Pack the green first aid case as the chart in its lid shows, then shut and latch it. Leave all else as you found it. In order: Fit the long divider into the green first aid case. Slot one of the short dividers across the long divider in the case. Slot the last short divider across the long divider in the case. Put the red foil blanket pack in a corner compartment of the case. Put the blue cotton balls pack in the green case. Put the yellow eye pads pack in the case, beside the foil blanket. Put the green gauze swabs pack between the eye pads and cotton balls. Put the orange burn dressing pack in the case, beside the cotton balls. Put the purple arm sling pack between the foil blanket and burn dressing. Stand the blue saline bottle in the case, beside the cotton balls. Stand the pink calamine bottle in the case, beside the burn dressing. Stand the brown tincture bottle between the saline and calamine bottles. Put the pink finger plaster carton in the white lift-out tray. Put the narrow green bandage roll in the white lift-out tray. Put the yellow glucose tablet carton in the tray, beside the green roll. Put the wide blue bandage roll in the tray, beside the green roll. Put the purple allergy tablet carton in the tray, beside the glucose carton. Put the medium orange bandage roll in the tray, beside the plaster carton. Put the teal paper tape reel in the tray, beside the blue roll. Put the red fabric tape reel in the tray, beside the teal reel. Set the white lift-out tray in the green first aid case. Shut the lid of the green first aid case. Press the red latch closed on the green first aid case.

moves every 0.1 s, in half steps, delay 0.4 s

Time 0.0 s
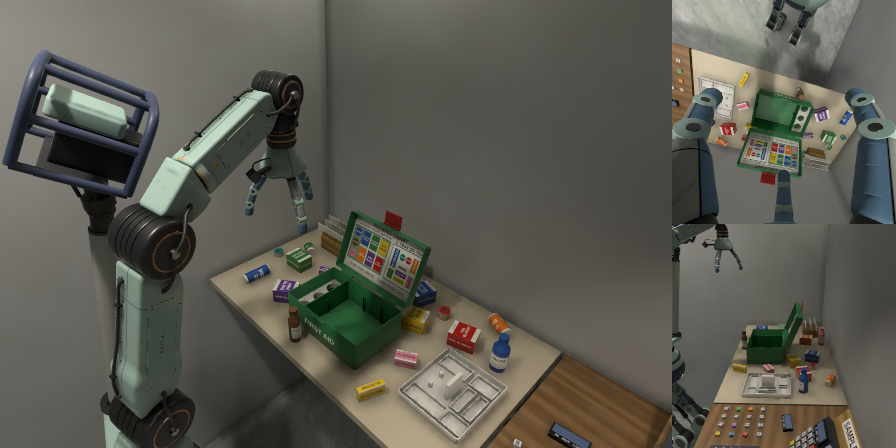C531 R472614457501600500452500588142t500418647i571541647m429541647e425594397

hold
R500494500
R500480500e500482500
R500464500e498464499
R502452501e499454502
R502448501500500500500e502456505
R500452500e501456503
R500464500e497456496
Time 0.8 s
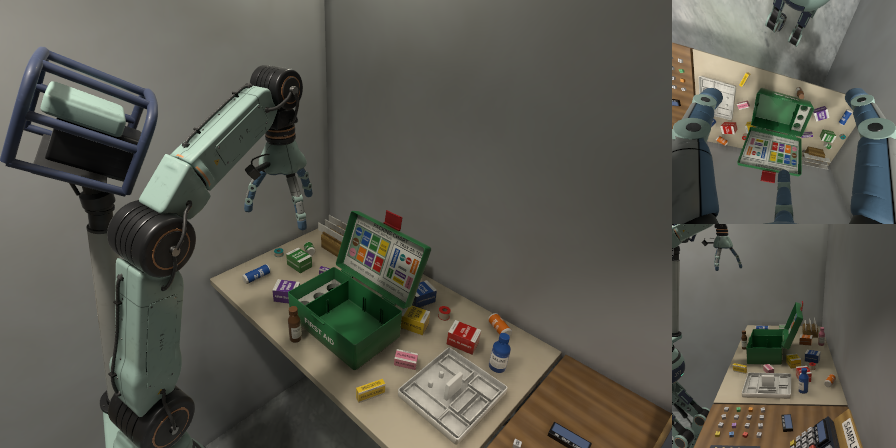C531 R472610457501600500452500588142t500418647i571541647m429541647e426593398

R500478500e492452489
R500494500
hold
hold
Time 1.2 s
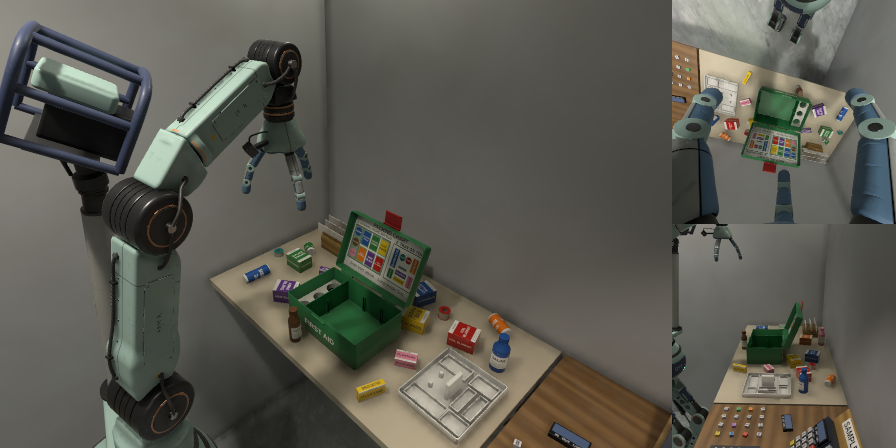C531 R472599457501600500452500588142t500418647i571541647m429541647e426583398

hold
hold
B501501501
B506505503
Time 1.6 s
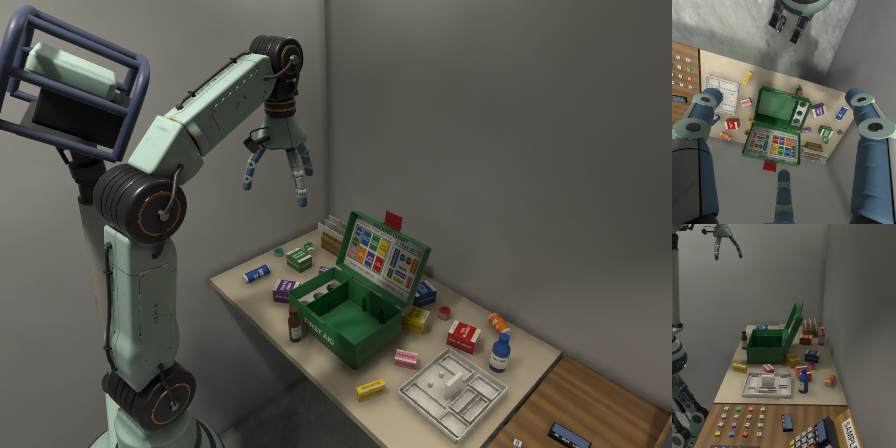C531 R472598457500600500452500588142t500418647i571541647m429541647e425577397

B514510508
B522516513
B530523517
B536527520
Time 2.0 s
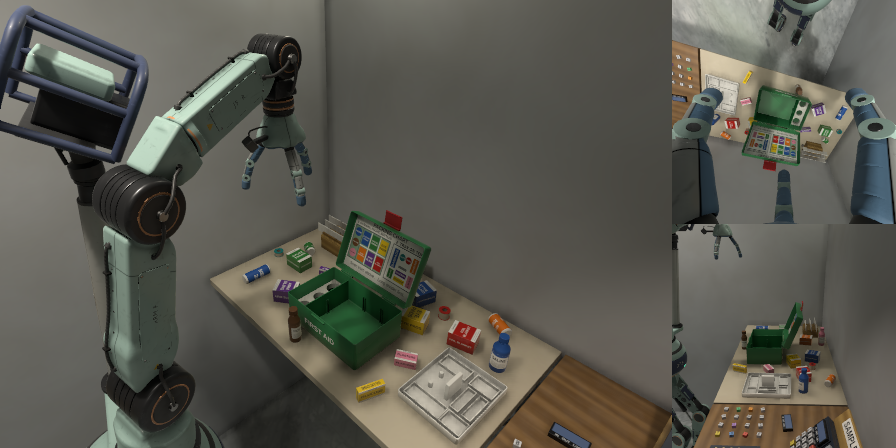C531 R472598458501600501452500588142t500418647i571541647m429541647e425577397

B540531523
B543534525
B545535526
B546536527
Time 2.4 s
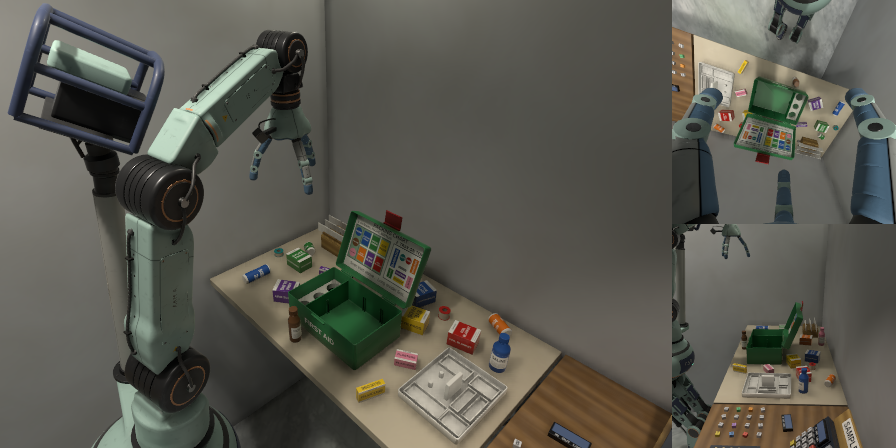C531 R475598475501600501448500585142t500418647i571541647m429541647e431577413

B546536526
B543533525
B539530523
B534526520
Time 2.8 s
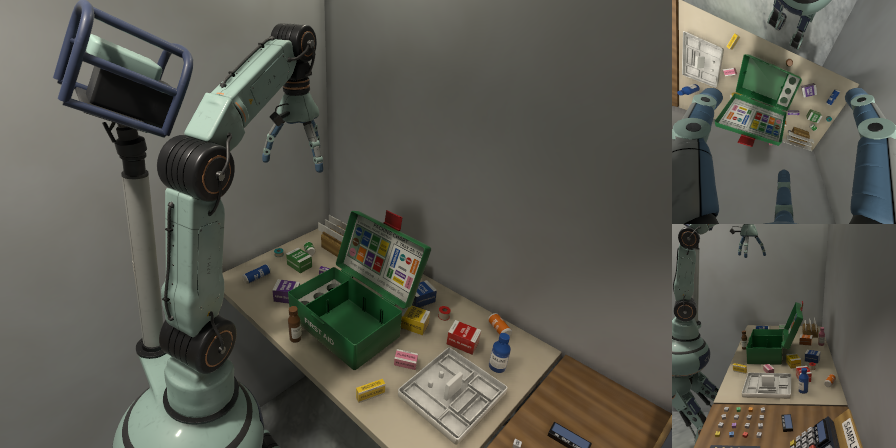C531 R477598499501600501442500581142t500418647i571541647m429541647e437577430

B527521516
B520516512
B512510507
B505504503
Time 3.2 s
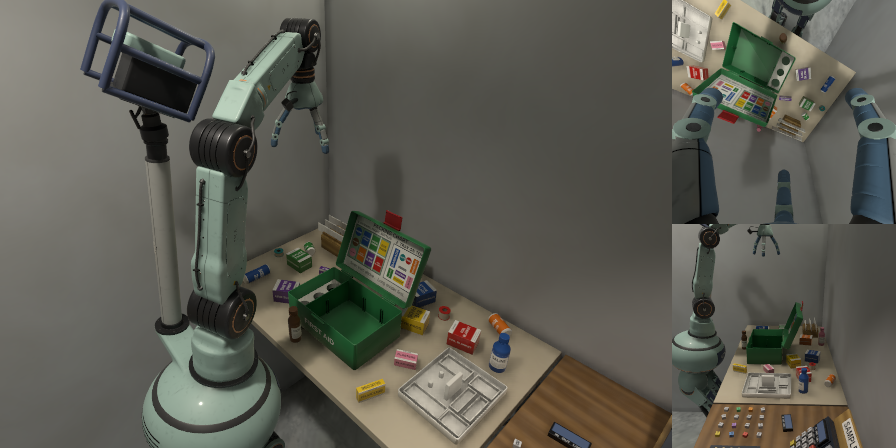C531 R478598526501600500436500577142t500418647i571541647m429541647e443577454

hold
hold
hold
hold
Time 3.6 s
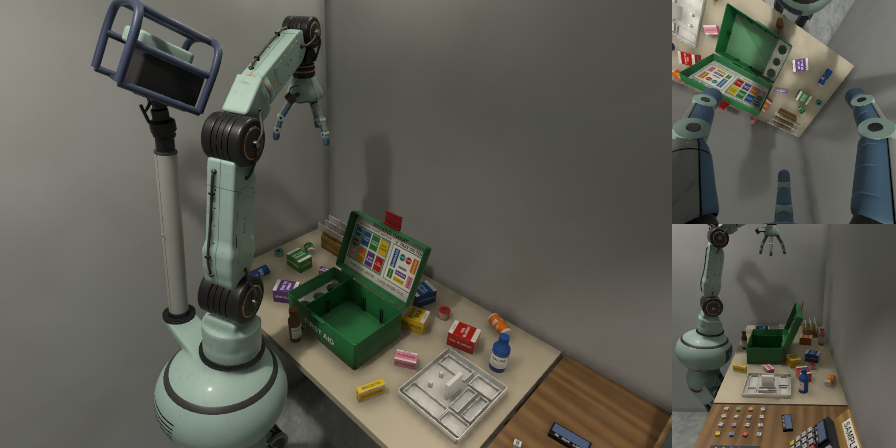C531 R478598537501600500434500575142t500418647i571541647m429541647e445577466

E500502
E499519
E498548
E498577
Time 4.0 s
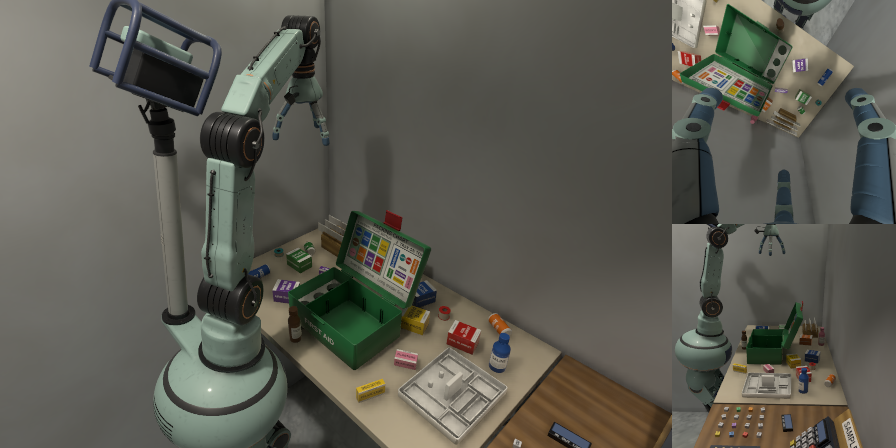C531 R478598536501600501434500575142t500418647i571541647m429541647e445577466

E497593
E497587
E498560
hold
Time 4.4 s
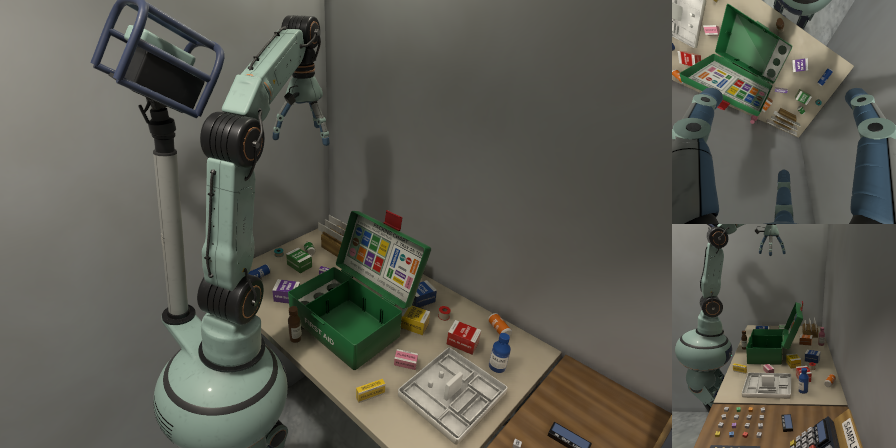C531 R478598536501600501434500575142t500418647i571541647m429541647e445577466

hold
hold
hold
hold
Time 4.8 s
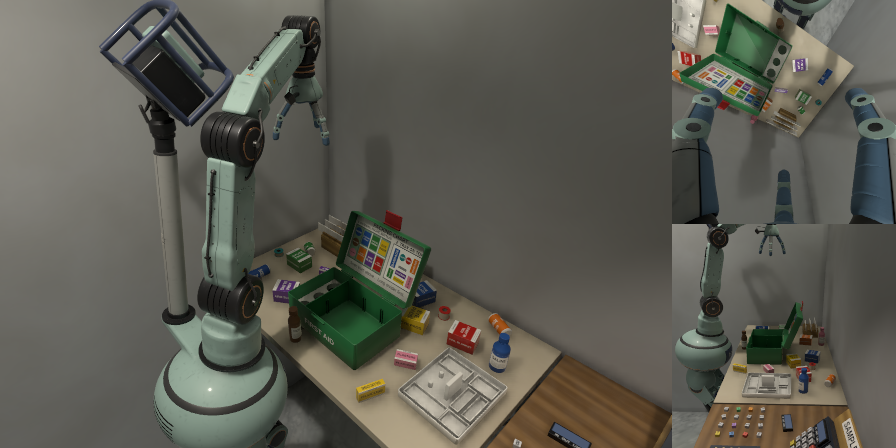C531 R478598536501600501434500575142t500418647i571541647m429541647e445577466

hold
R509520512498514499500t500503500i497498500m503498500
R519542525498532499500t500512500i490494500m510494500
R532564540497548498500i490494500m510494500
R539582551498562496500t500510499i491495499m509495499
R544594557496570495500t500507499i491495499m509495499
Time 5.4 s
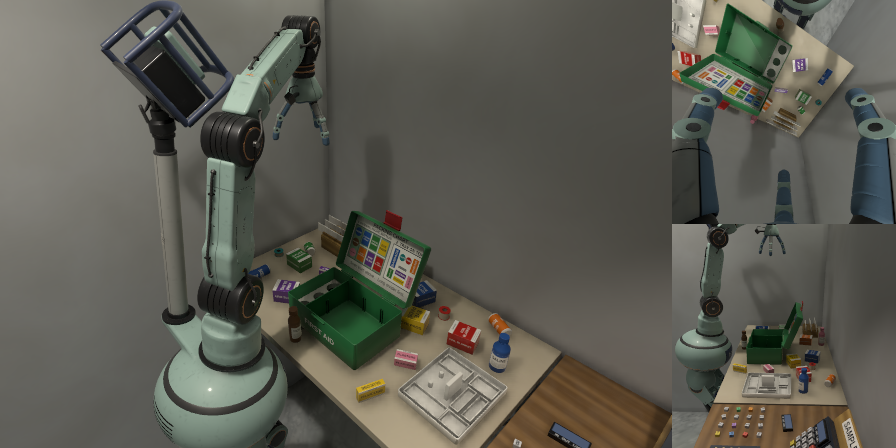C531 R478598536501600501434500575142t500418647i571541647m429541647e445577466

R546594556498572493500t500506500i490495500m510495500
R546598558498574493500t500505500i489494500m511494500
R546598558499574492500t500506500i489494500m511494500
R546598558499574492500t500507500i496497500m504497500
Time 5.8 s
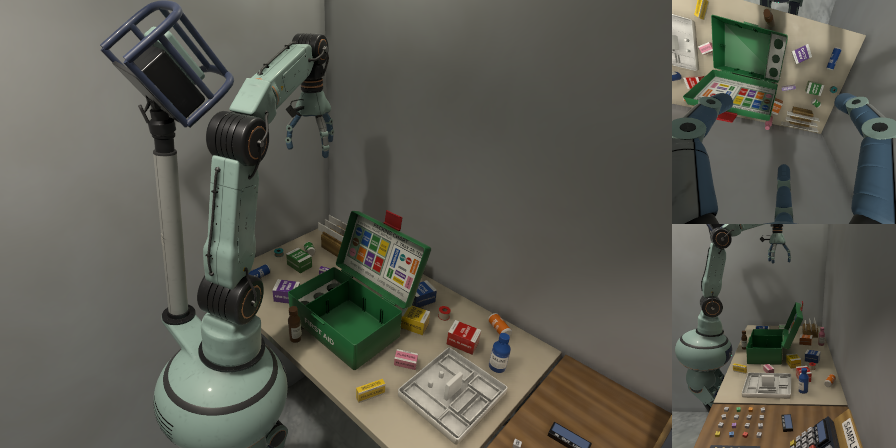C531 R485614546502600498469503595120t500431646i559534647m441534647e449579474

R545598560500574490500t500508500i496497500m504497500
R546600561501574488500t500509500
R547600560501574488500t500499500i496498500m504498500
R546596558501572488500t500507500i484491498m516491498
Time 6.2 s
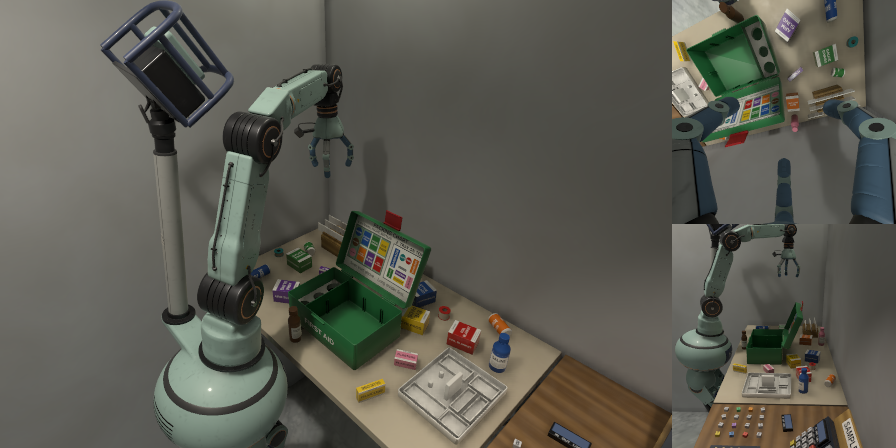C531 R496636558505600493525505597096t500439646i546527646m454527646e455584487

R544596557503572487500t500503500i499500500m501500500
R543590556503568487500m497502500
R539582551504562488500
R531564539503548490500i504502500
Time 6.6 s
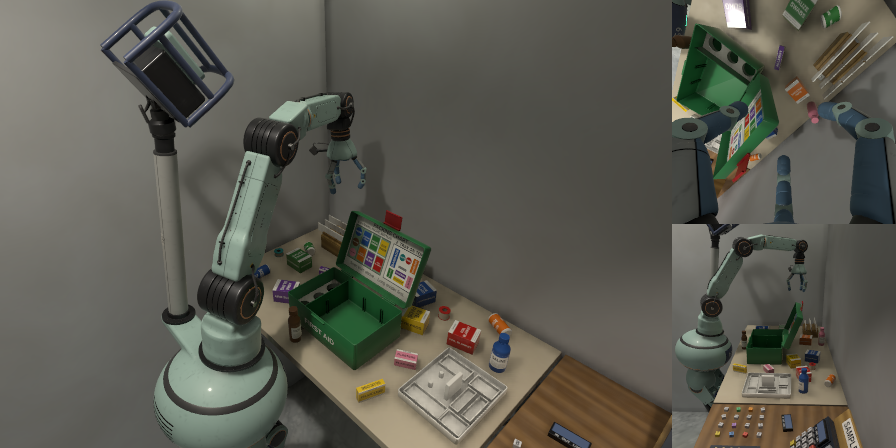C531 R505655570507599490569503572087t500446646i544525647m456525647e461591498

R520544526503532492500
R510520513502516497500
R505506504501506498500
R500500500
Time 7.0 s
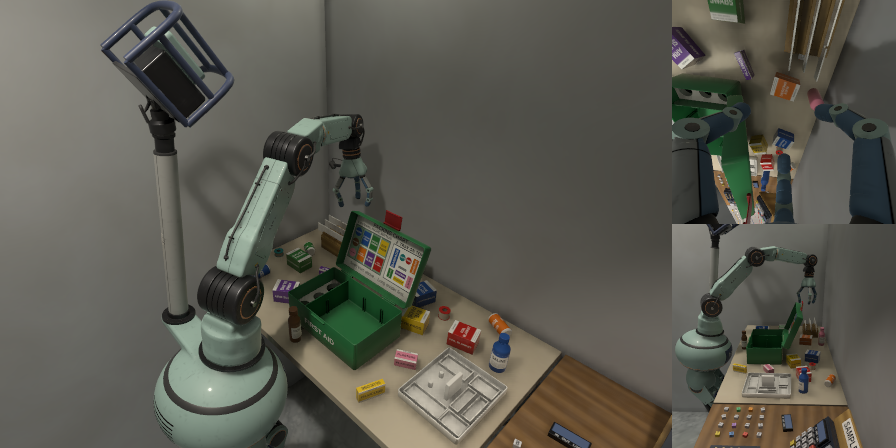C531 R515677582510599486597494524083t500449646i542525647m457525646e469607515

hold
hold
hold
R496508512499478504500t500512500i490494500m510494500
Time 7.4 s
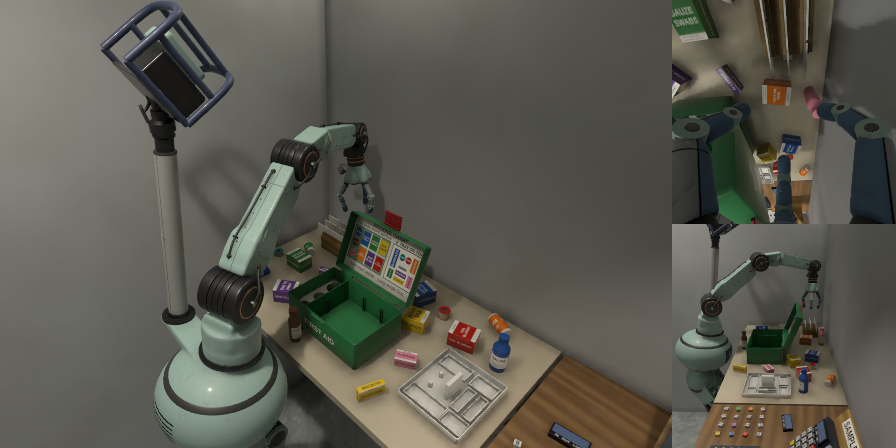C531 R517681585510598486599491513085t500449646i543525646m457525646e470610517

R490520525500456510500
R486530537500440513500t500512500i490494500m510494500
R485534542500430513500t500512500i490494500m510494500
R484534543501426511500t500512500i490494500m510494500
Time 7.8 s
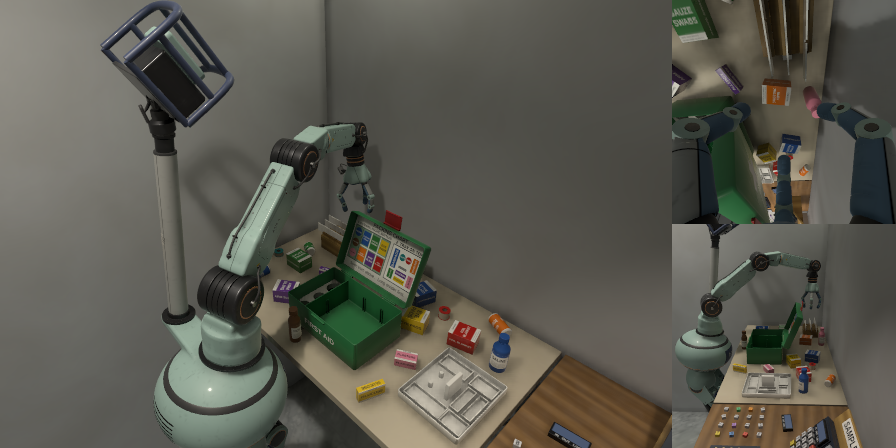C531 R517681585510598486598492515084t500450646i543525646m457525646e470610517

R484534543503424512500t500512500i490494500m510494500
R484534543504426511500t500511500i490494500m510494500
R484534543503426510500t500505500i496498500m504498500
R484534543504424508500t500504500i495498500m504498500
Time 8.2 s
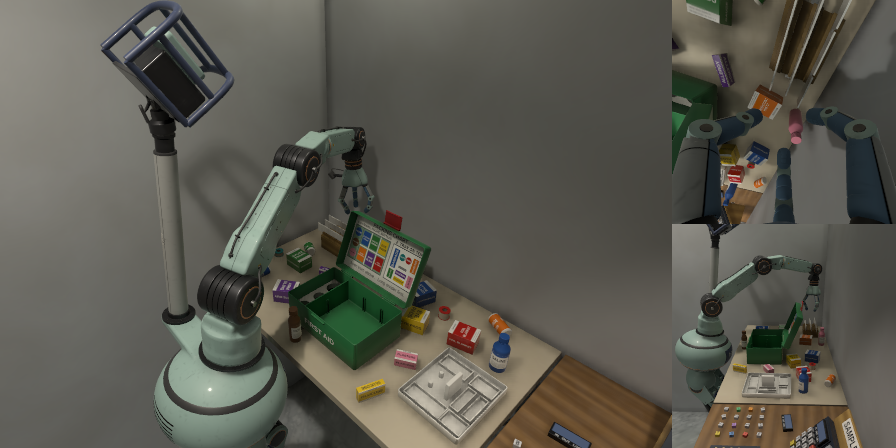C531 R513689595507599490576501565050t500468647i529516647m471517647e471617523

R484536543505424509500t500502499i497499499m503499499
R485534542507426508500t500508497i490494496m510494496
R488534539506434505500t500502499i497498499m503498499
R492532527505454504500t500506498i492495497m507496497
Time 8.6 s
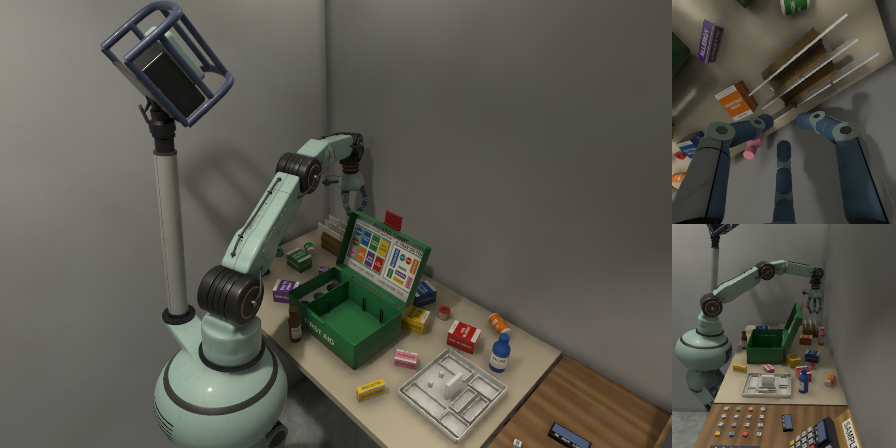C531 R510696604503600495529503596031t500478647i521512647m479512647e471626529

R495530514502478501500t500499501i500500501m499500501
R499516504500492500500t500504499i495497498m505497498
R499506502t500495502i505503503m496502503
Ri505503502
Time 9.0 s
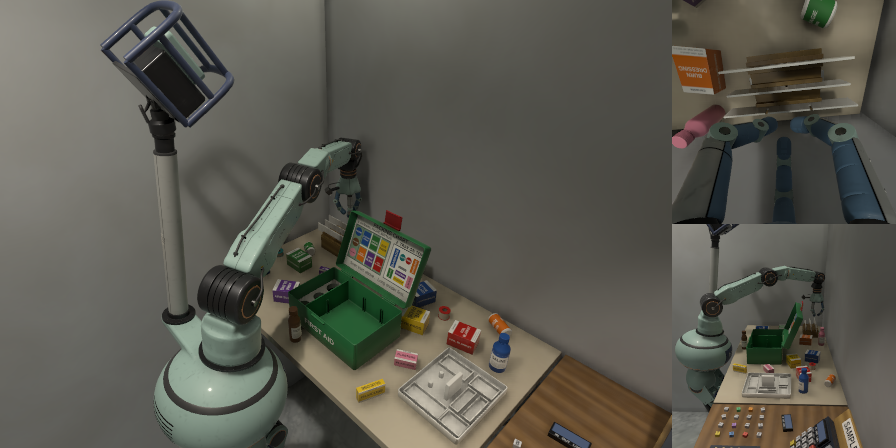C531 R507704612500600500482500598018t500483645i515508645m485509644e471635533

R500500500
hold
hold
R498516499
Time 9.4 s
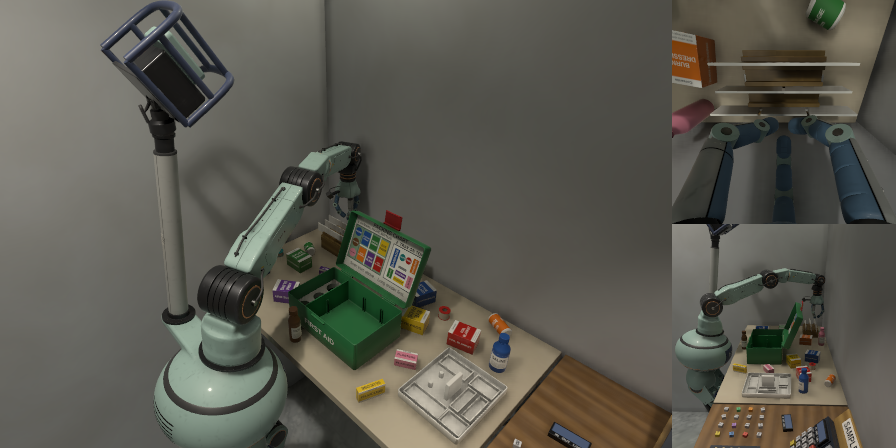C531 R507706613500600500478500598017t500483645i514508645m486508645e471637534

R497534498
R496542499
R497542500t500501500m501500500
R500538500t500504499i496497498m505497498
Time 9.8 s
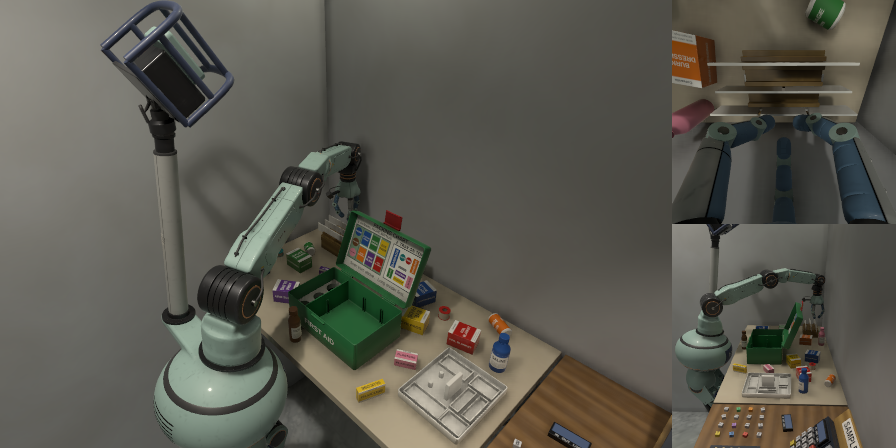C531 R507707613500600500478500598025t500479647i518510646m483510647e471637534

R500530500t500503500i498499500m502499500
R500518500t500504498i495497498m506497497
Rt500500501i500500501m499501501
Rm499501501
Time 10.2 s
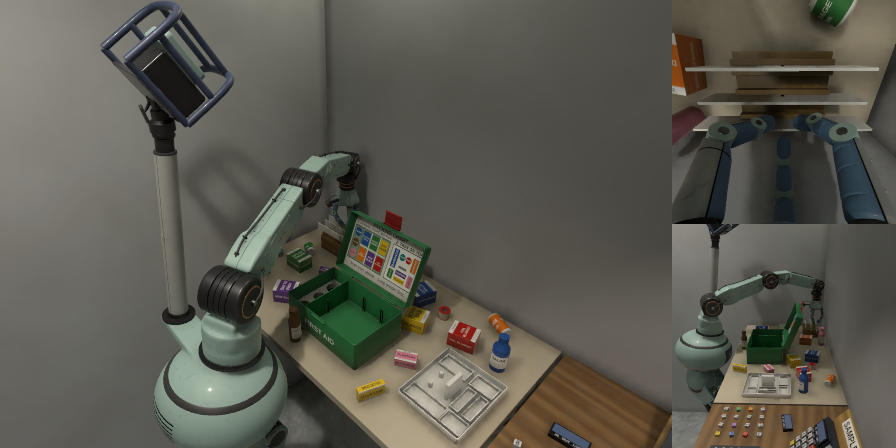C531 R506716613500600499478501598024t500480646i518510646m483510647e471638534

Rt500502501i498499501m502499501
Rt500505500
Rt500505500i496498500m504497500
Rt500505500i496498500m504497500
Rt500505500i496498500m504498500
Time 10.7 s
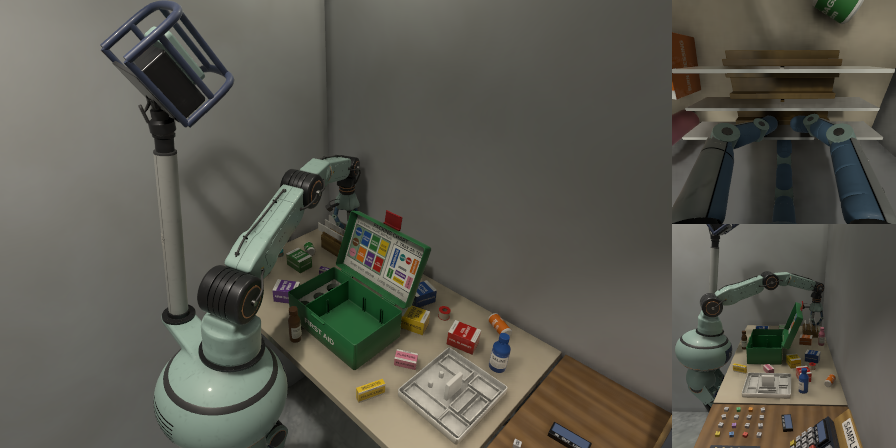C531 R506719613500600500478500598019t500482647i515509646m485509646e472639535

Rt500505500i496498500m504498500
Rt500500499i496497500m501500500
Rt500499499i495497500m500500499
Ri495497500
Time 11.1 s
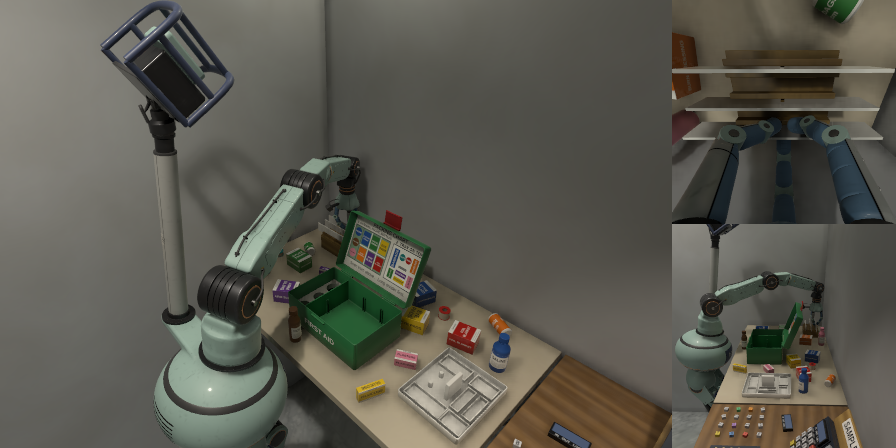C531 R506719613500600500478500598008t500488647i511507647m490506647e472639535

Rt500503499i497499498m505497498
Rt500507497i492496494m511494495
Rt500511495i487494491m516491491
Rt500511494i486493490m517490489
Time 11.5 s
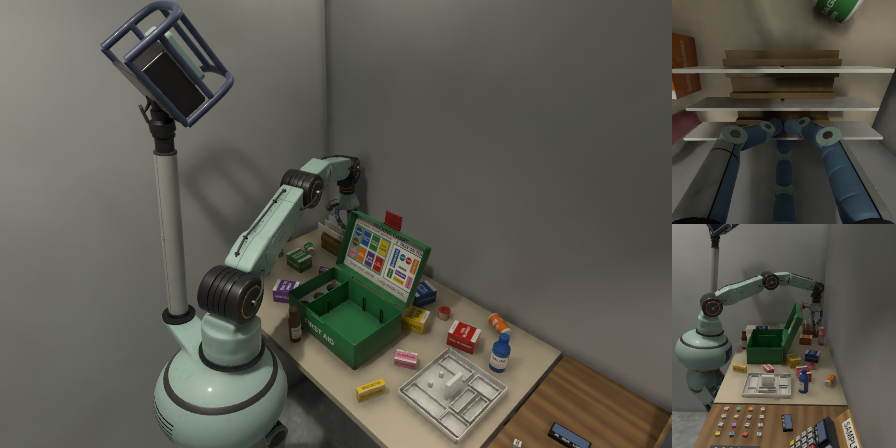C531 R506719613500600500478500598005t500489646i507503647m489506647e472639535

Rm516491490
Rt500510495
Ri487494492
Rm516490490
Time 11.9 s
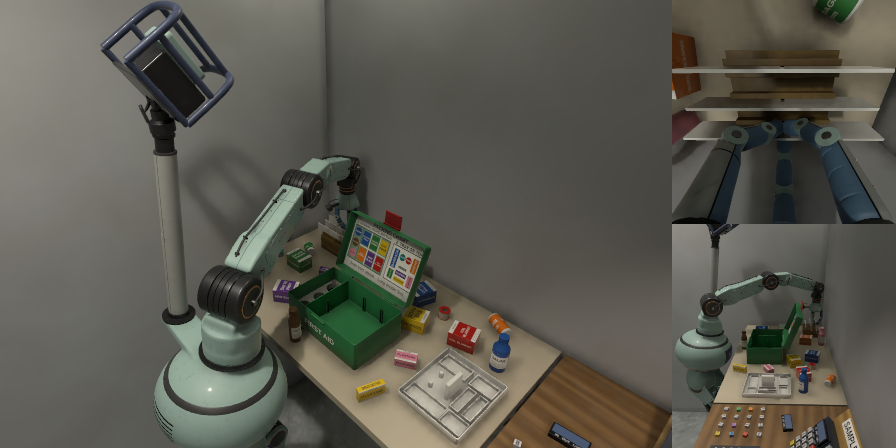C531 R506719613500600500478500598001t500492646i506502646m491505647e472639535

R500496500
R498476499
R493454492
R477438474
R459432455
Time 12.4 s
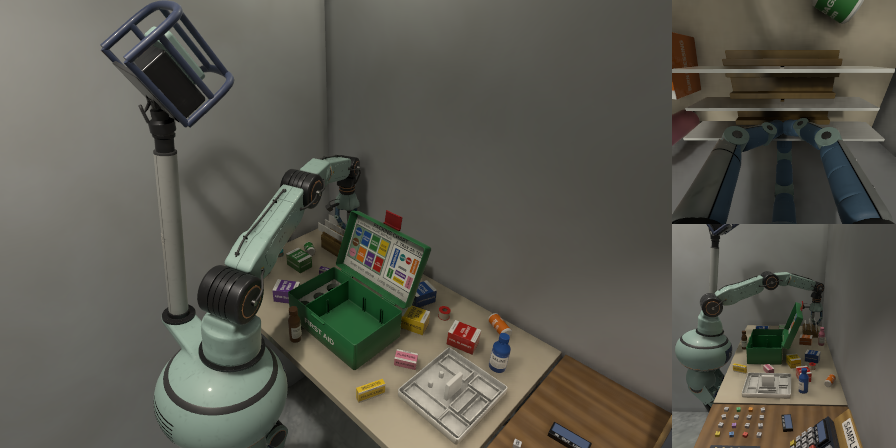C531 R506719613500600500478500598000t500492645i506502645m492505647e472639535

R441428439
R431426429500500500500
R429424425
R430426423
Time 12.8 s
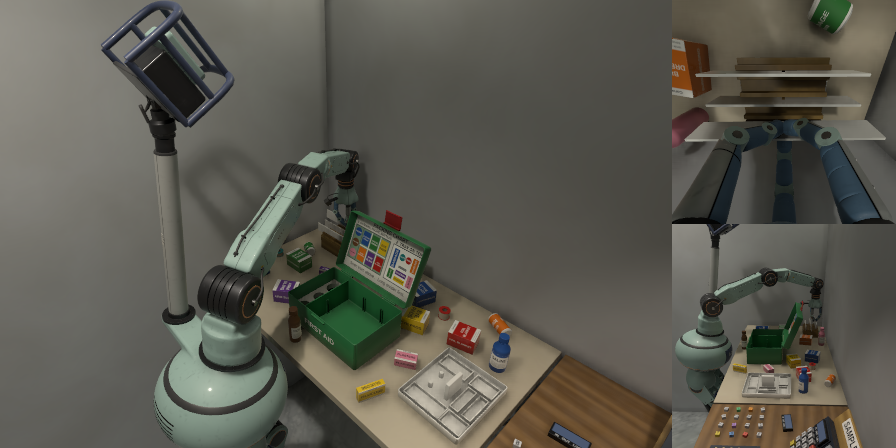C531 R503709609500600500478500598000t500492645i506502646m492505647e469624529

R437432415
R448442407499498502500
R471462391499494502500
R495484380499488502500
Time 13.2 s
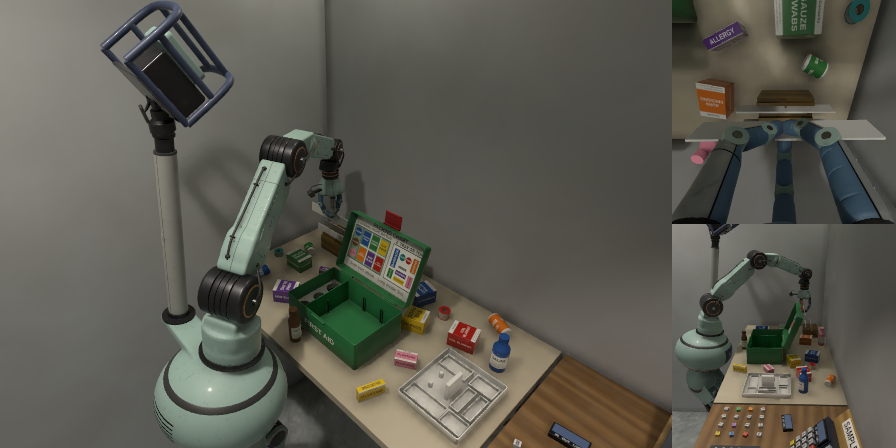C531 R488692593501600501478499598000t500492645i506502646m492505647e459600512

R520508379500484500500
R537526384500482500500
R544536387500482500500t500510494i487495492m515490490
R547538390498484499500
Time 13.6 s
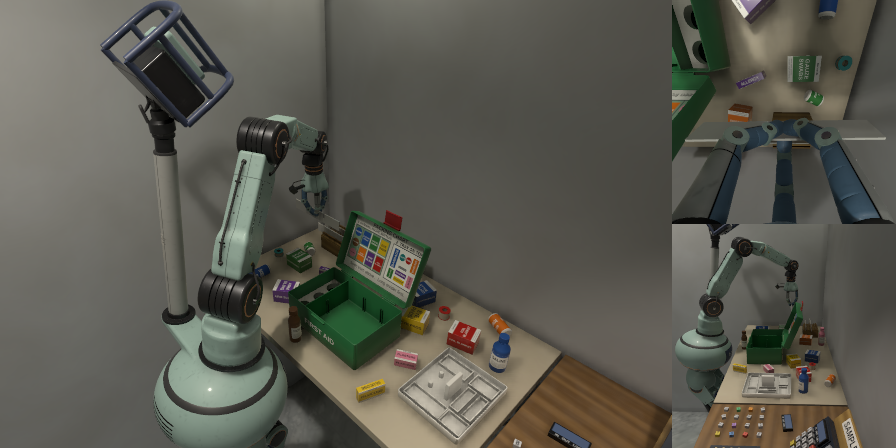C531 R478682575500600501476499597000t500492645i506502646m492505647e454588496

R550538387498484499500
R549538388501484498500
R549538388501482498500
R547536390500482497500
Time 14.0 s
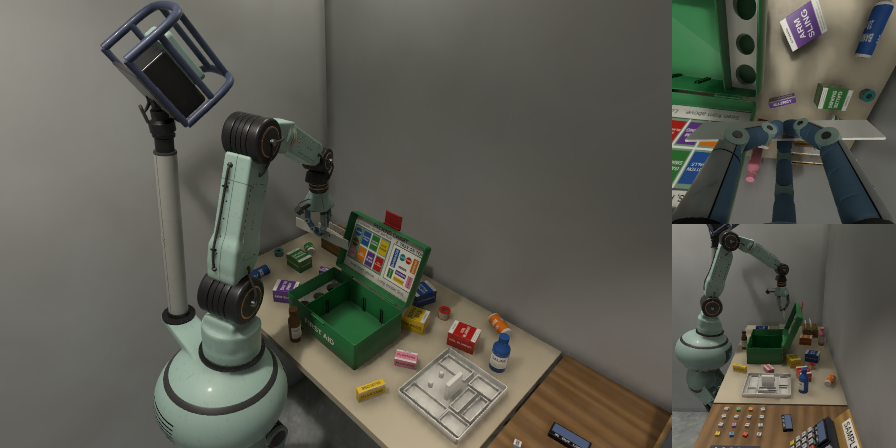C531 R485686549500600503464497593000t500492645i506502646m492505647e452580479

R549538388500484497500
R548538393500484497500
R544540405500486497500
R536542421498488499500i488496493m515489490
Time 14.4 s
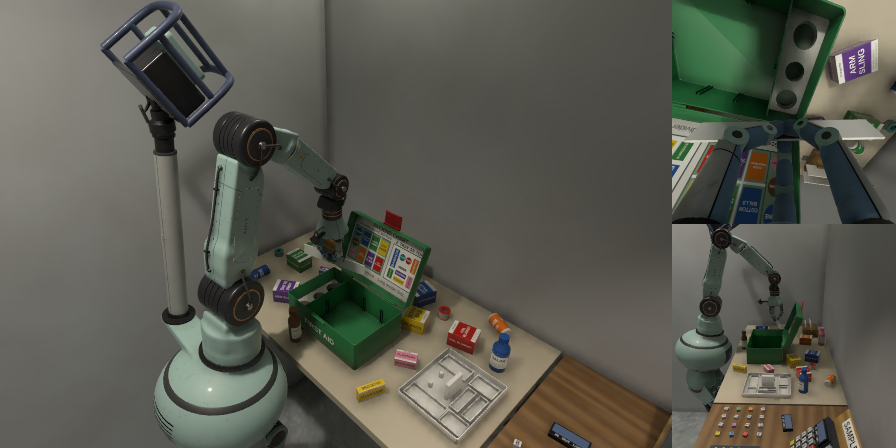C531 R495695524500600504452497588000t500492645i506502646m492505647e450578470

R522546452498492499500
R512546479
R505528494
hold
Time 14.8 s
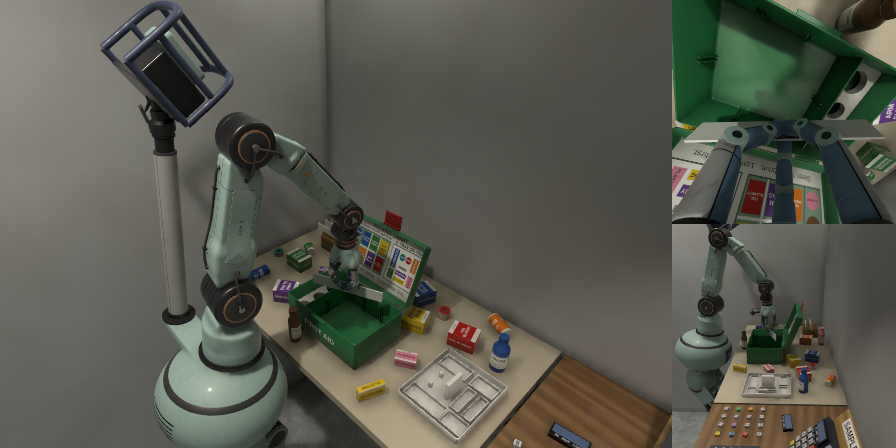C531 R506705498501600505441496581000t500492645i506502646m492505647e454578468

hold
hold
hold
hold
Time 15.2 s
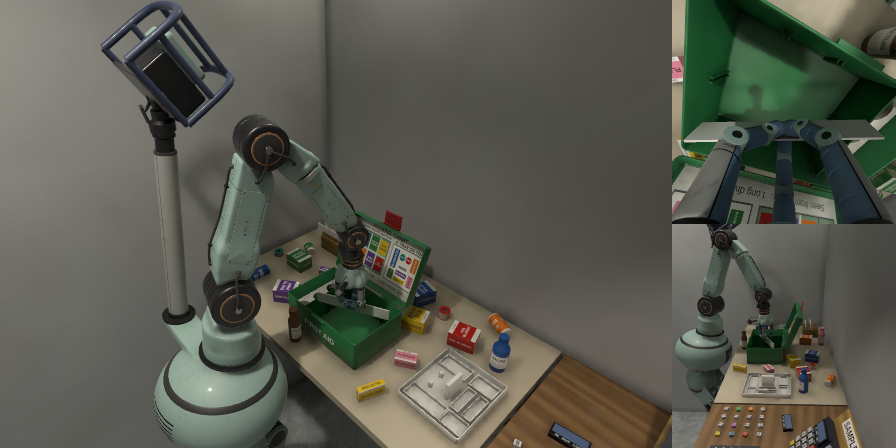C531 R508712493501600505439497579000t500492645i506502646m492505647e459580470

hold
R497510498502506497500
R494518495504514495500
R495516496502524497500
R498510499501532498500
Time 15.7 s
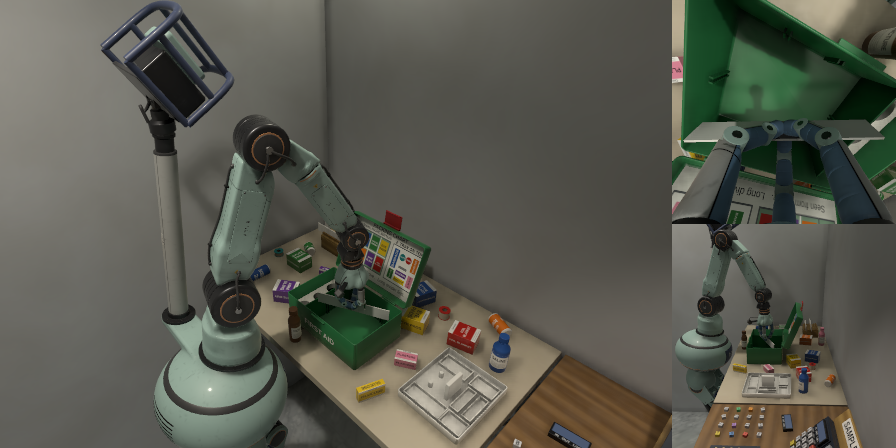C531 R508712493501600505439497579000t500492645i506502646m492505647e459580470

R498506499500534500500
R500506500500534500500
R499506502500534500500
R499506502500530500500
